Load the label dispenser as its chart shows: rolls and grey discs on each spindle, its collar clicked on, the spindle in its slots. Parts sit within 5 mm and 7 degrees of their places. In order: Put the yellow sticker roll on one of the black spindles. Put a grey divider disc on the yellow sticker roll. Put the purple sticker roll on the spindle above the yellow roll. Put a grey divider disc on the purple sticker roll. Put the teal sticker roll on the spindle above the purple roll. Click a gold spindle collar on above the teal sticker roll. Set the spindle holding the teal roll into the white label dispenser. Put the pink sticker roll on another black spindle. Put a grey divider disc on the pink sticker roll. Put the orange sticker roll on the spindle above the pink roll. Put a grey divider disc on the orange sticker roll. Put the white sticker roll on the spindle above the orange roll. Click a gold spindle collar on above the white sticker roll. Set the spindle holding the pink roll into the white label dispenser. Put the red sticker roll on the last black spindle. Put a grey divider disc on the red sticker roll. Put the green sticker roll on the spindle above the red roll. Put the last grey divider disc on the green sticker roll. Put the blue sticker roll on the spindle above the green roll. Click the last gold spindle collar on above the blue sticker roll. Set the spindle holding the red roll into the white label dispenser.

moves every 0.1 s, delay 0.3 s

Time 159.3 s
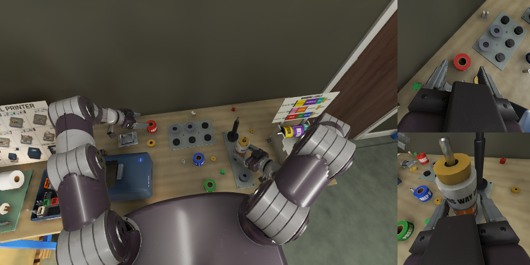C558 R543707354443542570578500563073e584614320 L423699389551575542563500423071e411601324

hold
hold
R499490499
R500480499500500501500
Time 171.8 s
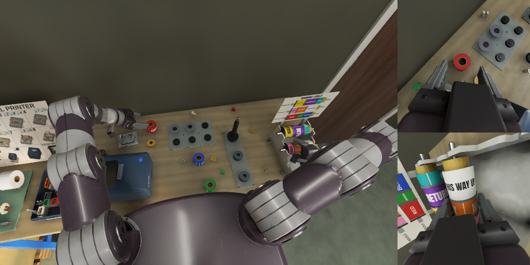C558 R612707358494564577511577437065e603602305 L423699389551575542563500423071e411602324

R499493493 L500498497500499500500
R500488486 L502497495500497500500
R500483480 L502497495500494500500
R500480478500500500509 L501497496500490500500
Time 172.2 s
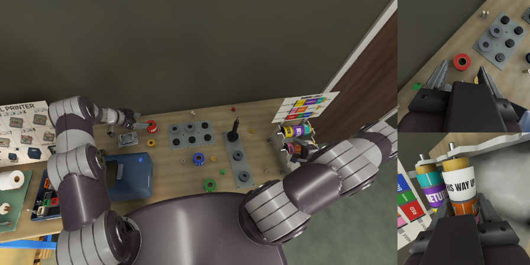C558 R612707358494564577511577437065e602602305 L423699389551575542564500423071e411602324

R496477482 L501498497500488500500
R491475487 L501500498500487500500
R486472489 L501501499500490500500
R483470491 L500501499500493500500
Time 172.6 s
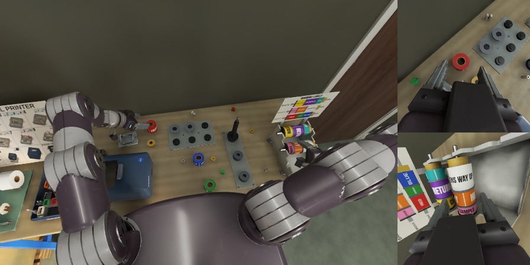C558 R612701351494564577511577437073e604595300 L424698388547575546570500429071e412597324

R484475492 L499501499
R488484493
R494492496
R498497498
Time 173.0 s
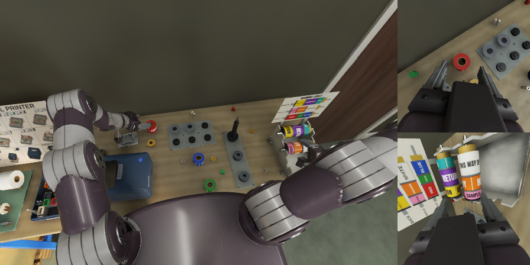C558 R607689346495564576511577437074e601583296 L424699388539575553581500441071e414595324

hold
hold
hold
hold
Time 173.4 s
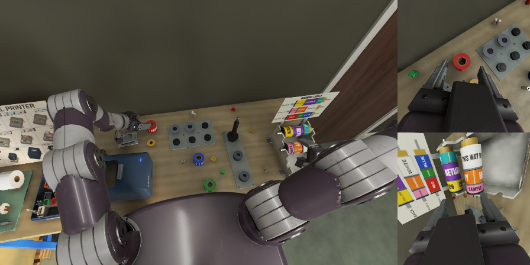C558 R604685344494564576511577437074e600579295 L425699388539575553581500441071e415595324

L498499499
L498499498
L498499498
hold
hold
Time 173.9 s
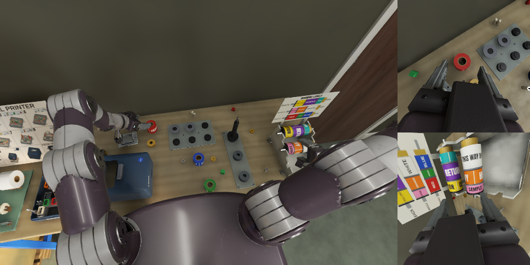C558 R604685344494564577511577437074e599579295 L424699388539575553581500441071e414595324

L502508502
L504517506
L507527509
L509532511
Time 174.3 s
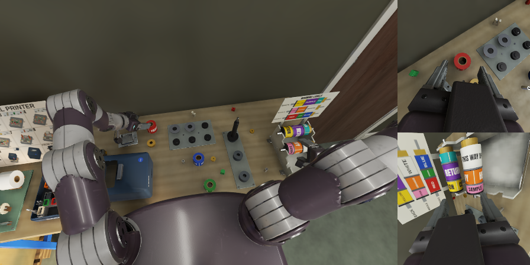C558 R604685344494564577511577437074e599579295 L424699388539575553581500441071e414595324

L507529511
L505522508501499500500
L505516506
L503511504
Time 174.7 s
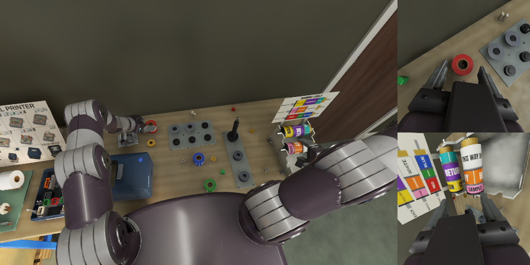C558 R604685344494564576511577437074e599579295 L428712392539576553581499441071e416607326

L501506502
hold
hold
L499499498500500500479
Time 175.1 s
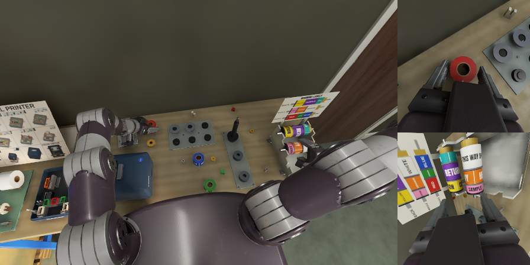C558 R604685344494564577511577437074e599579295 L429719395539575553581500442071e418617327

hold
hold
L500500499
hold
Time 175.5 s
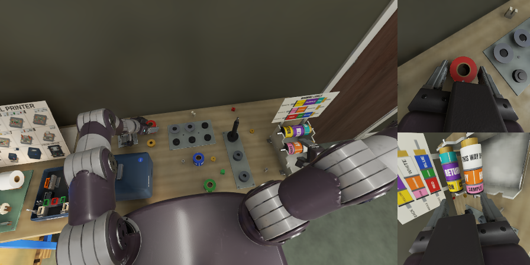C558 R604685344494564577511577437074e599579295 L429719395538575553581500442057e419617327

L500500499500500500495
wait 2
L502491499
L506480498500501500500
L518470497500503500500
L530465494500506500500
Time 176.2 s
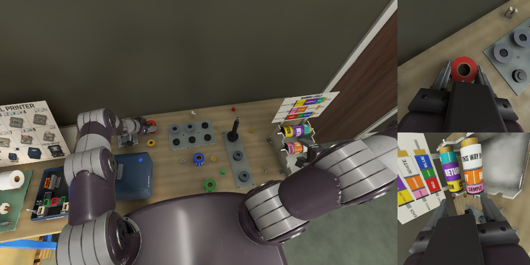C558 R604685344494564577511577437074e599579295 L429719395539575553581500442054e419617327

L539464493500507499500
L544466493500507499500
L546468492500507500500
L547469492500507500500
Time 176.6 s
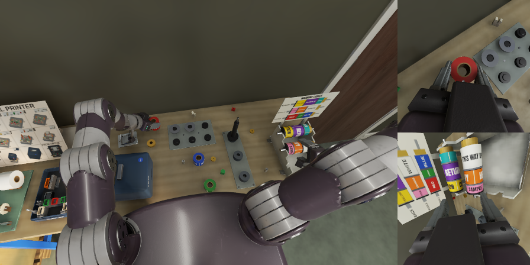C558 R604685344494564577511577437074e600579295 L435710394540576552580500440054e423605328

L547471492500507499500
L548471491500507499500
L549472491500507499500
L549473492500507499500
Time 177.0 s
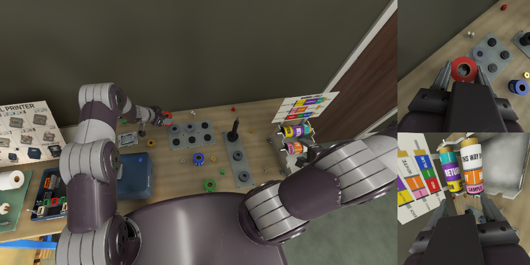C558 R604685344494564577511577437074e599579295 L457694391545576547572501431054e434590328

L549474492500507499500
L550474492500508499500
L550476491500507500500
L549477491500507500500
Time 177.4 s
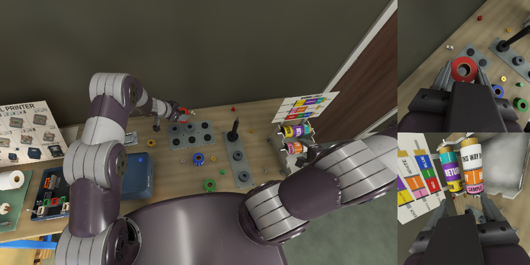C558 R604685344494564577511577437074e599579295 L478682388550576543565500424054e447581325

L550479491500507499500
L551480491501507499500
L551483491501507499500
L551487491500507499500
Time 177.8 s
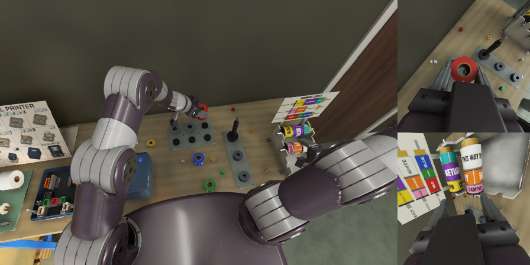C558 R604685344494564577511577437074e599579295 L500672385554576537557500418054e459574321

L550493492500506500500
L546498492500506500500
L535501494500505499500
L522502495
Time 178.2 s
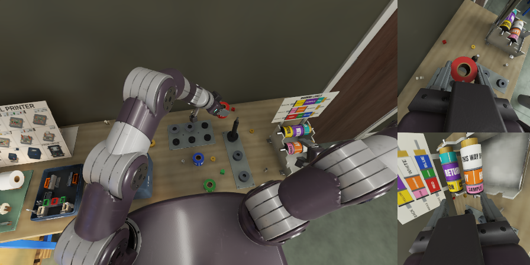C558 R604685344494564577511577437074e599579295 L523666382558575531548500412054e470573318

L509501497501501499500
hold
hold
hold
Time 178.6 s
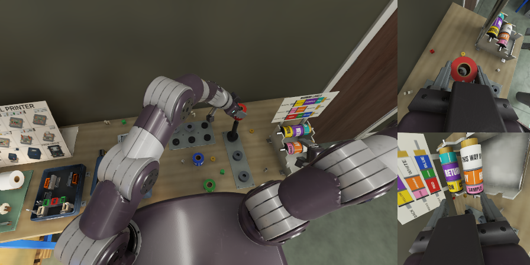C558 R603685344494564577511577437074e598579295 L539666380559576527542500409054e478579316

L496508498501500497500
L493518498503500493500
L493521499504500492500
L494518499503500493500
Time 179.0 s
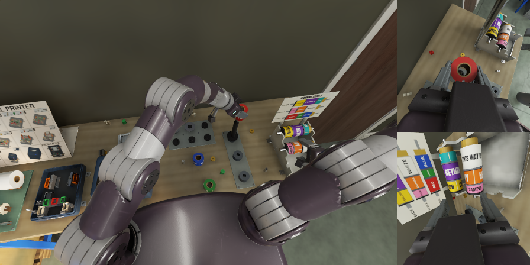C558 R604685344494564577511577437074e599579295 L540666380560575527541500409054e478579316

L496514498502500496500
L497510498
L498507498
L499505498
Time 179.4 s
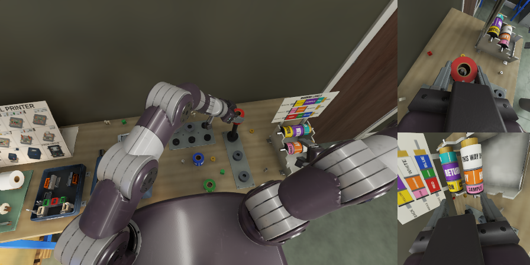C558 R604685344494564577511577437074e599579295 L538675380567567530541500409054e477585319

L501503499
L502502500
L502503500498500504500
L501504499497500507500
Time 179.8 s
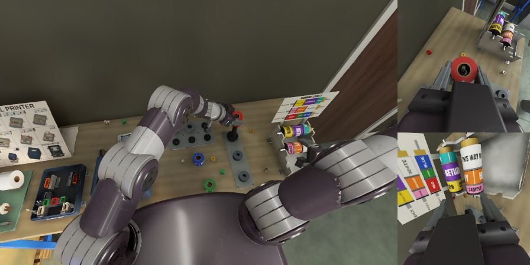C558 R604685344494564577511577437074e599579295 L537679379568567531541500409054e477588320

L500503499498500505500
hold
hold
hold
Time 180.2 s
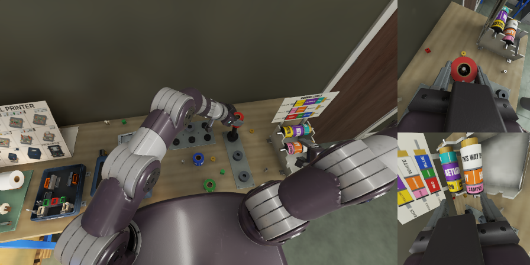C558 R604685344494564577511577437074e599579295 L539681380564571529541500409054e478590320

L498507498500500501500
L499516499
L499525499500500501500
L499532499
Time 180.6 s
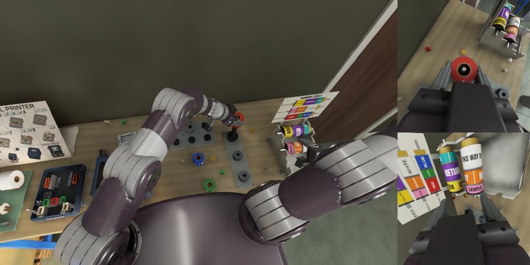C558 R604685344494564577511577437074e599579295 L539682380563572528541500409054e478590320

L499535499500500501500
L499535499
L499531499500499501500
L498525499
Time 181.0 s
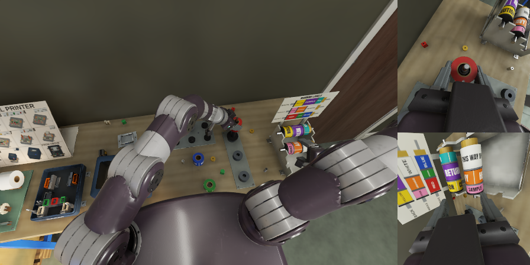C558 R604685344494564577511577437074e599579295 L539693380562573528541500409054e479599322

L499517499
L499511499500500500511
L499505499
hold
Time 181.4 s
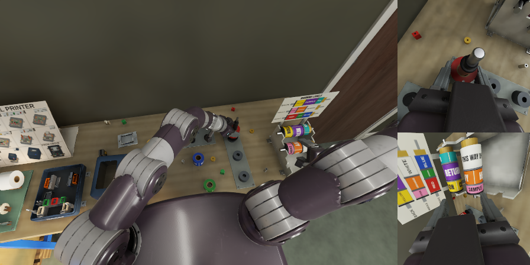C558 R604685344494564577511577437074e599579295 L538707380561575528541500409054e480613322

hold
hold
hold
L492493495
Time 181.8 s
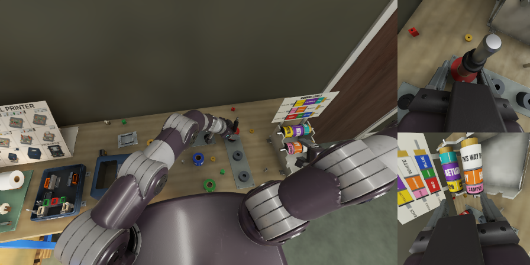C558 R604685344494564577511577437074e599579295 L539710380561575527541500409065e480616322

L485486493500499500510
L475481494500497501500
L465480496500494501500
L455484501500490500500
L448490506500487500500
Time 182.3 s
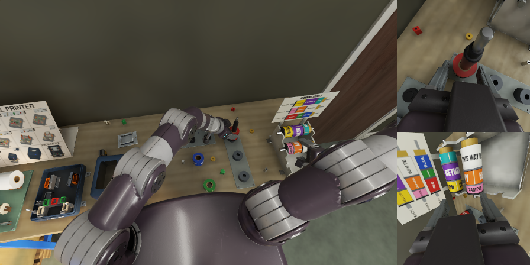C558 R604685344494564577511577437074e599579295 L534706379560575528543500409075e479611322

L445494509499486500500
L444496510499486500500
L444497512500486501500
L444498512500486501500
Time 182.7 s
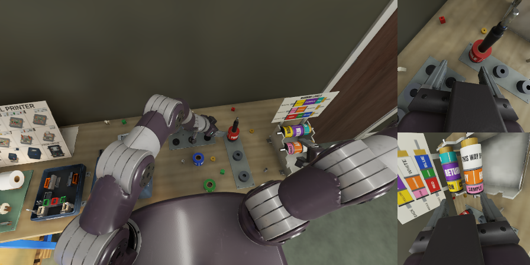C558 R604685344494564577511577437074e599579295 L514701381554575538557500418075e471599324

L447500512500486500500
L452502512500487500500
L464504511500490501500
L477504508500493501500
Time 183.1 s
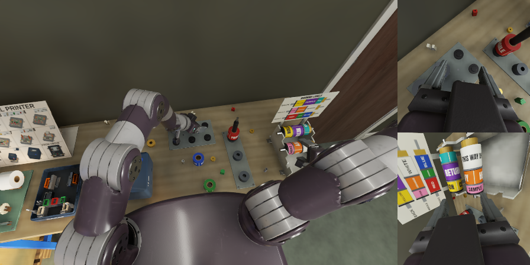C558 R604685344494564577511577437074e599579295 L491700386545575548573500431075e459595325

L488502504
hold
hold
hold
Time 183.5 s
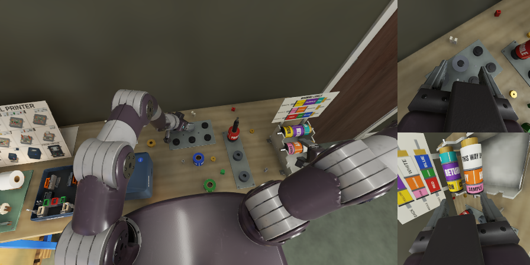C558 R604685344494564577511577437074e599579295 L477702390538576553581500441075e452596327

L501508502
L503518505
L506527509
L508531512
L507529510
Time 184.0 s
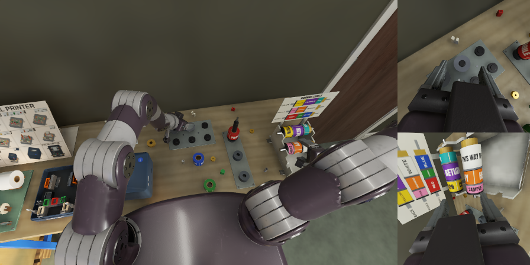C558 R604685344494564577511577437074e599579295 L477704391538576553581500441075e451598327

L506522508
L505516506
L503512504
L501506502
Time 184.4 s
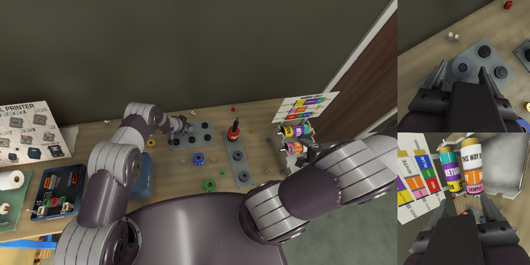C558 R604685344494564576511577437074e599579295 L480716395538576553581500441075e453613329

hold
hold
L499499498500500500478
hold
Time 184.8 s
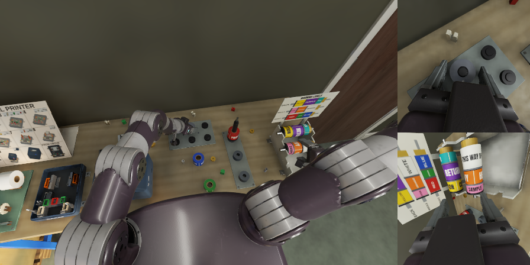C558 R604685344494564577511577437074e599579295 L482722398538576553581500441075e454620329

hold
hold
hold
L499499499500500500495
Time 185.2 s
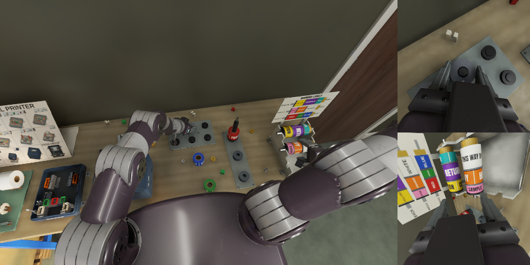C558 R604685344494564577511577437074e599579295 L482722398538576553581500441057e454620329

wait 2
L500491499
L503481498501501499500
L509470495500504500500
L516462493500507500500
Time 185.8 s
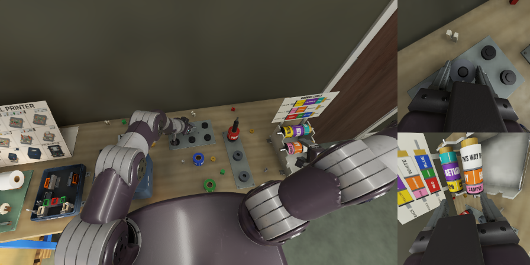C558 R604685344494564577511577437074e599579295 L482722398538576553581500441057e454620329

L523458491500509500500
L529458489500510500500
L532459488499510500500
L533460488499510499500
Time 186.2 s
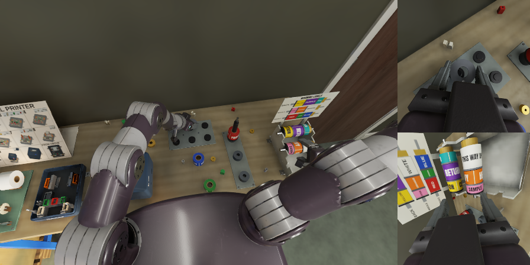C558 R604685344494564577511577437074e599579295 L486711397541575551578501437057e456608329

L534461487500510499500
L536463486500510500500
L538465486500510500500
L540468486500510500500
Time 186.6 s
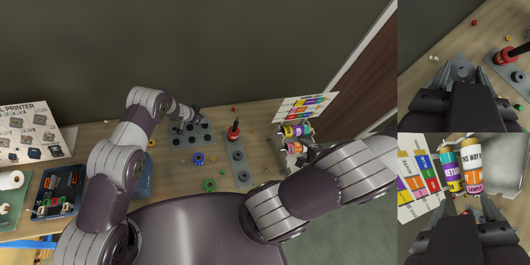C558 R604685344494564577511577437074e599579295 L499693393548576545568500427057e461593326

L542471486500510499500
L543477485500510499500
L541486485500509500500
L537496486500508500500
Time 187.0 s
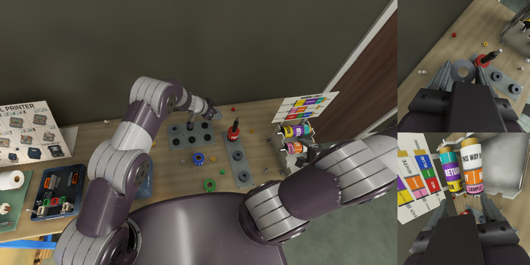C558 R604685344494564577511577437074e599579295 L516678388554576538557501418057e468582322

L528501490500506499500
L518503493500504499500
L508501497
hold
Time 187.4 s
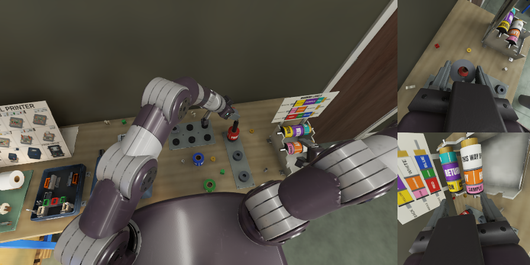C558 R604685344494564577511577437074e599579295 L532672382557576531546501411057e476581318

L499499498
hold
L499500498
L499508499502501497500
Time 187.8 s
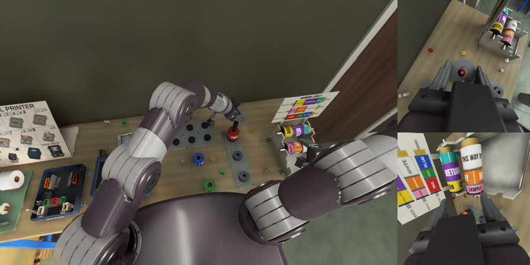C558 R604685344494564577511577437074e599579295 L539673380560575528542500409057e479584318

L498517499503501495500
L498520499504500493500
L498519499504500493500
L497515498
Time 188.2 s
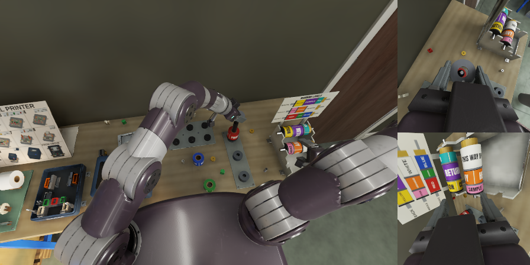C558 R604685344494564577511577437074e599579295 L539675380561574528541500409057e479585319

L497510498
L498507498
L499505498
L501503499
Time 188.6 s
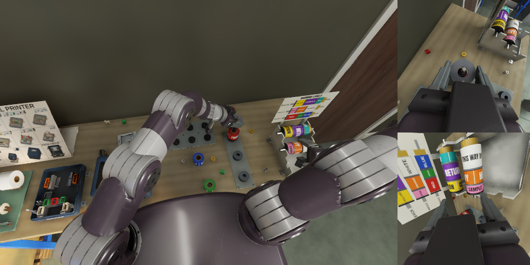C558 R604685344494564577511577437074e599579295 L539683380567568531541501409057e478593321

L503502500
L501504499498500504500
L499506498497499507500
L499503499498499505500
